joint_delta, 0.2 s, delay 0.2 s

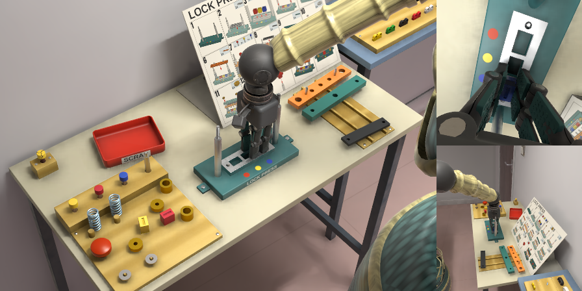R joints 121 39 42 111 105 57 -32, 693 -202 51, 0 0 -100, 100 1 0, 17. Torso joints 575. Base. Camera -97 509 1117, 56 -43 -71, -61 -79 0

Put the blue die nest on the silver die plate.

R500500500500500500500510 B500500500
